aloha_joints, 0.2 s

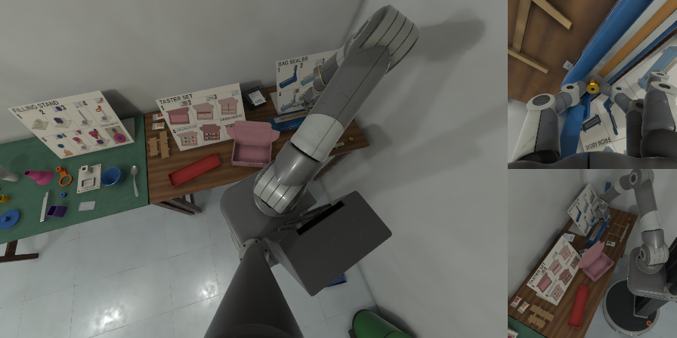R joints 71 51 22 97 -53 33 -49, 407 -519 104, 6 -20 -98, 94 34 -1, 20, tips 0 -22 175, 30 104 173, 0 21 177, -30 98 175. Torso joints 889. Camera -12 128 912, 31 -18 -93, -51 -86 0
[1.238, 0.896, 0.377, 1.696, -0.917, 0.578, -0.848, 0.13, 0.000, -0.022, 0.175, 0.030, 0.104, 0.173, 0.000, 0.021, 0.177, -0.030, 0.098, 0.175, 0.889]

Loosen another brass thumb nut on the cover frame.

[1.233, 0.893, 0.370, 1.703, -0.914, 0.561, -0.837, 0.13, 0.000, -0.023, 0.175, 0.030, 0.105, 0.173, 0.000, 0.022, 0.177, -0.030, 0.103, 0.172, 0.889]
